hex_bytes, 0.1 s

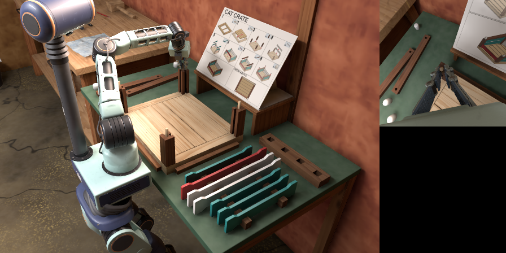R -32 793 1648, 10 85 52, 98 0 -19, 12. Base. Camera 1001, 0 58 81, 100 0 0

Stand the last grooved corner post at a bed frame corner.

800800800800800800CAE800800800
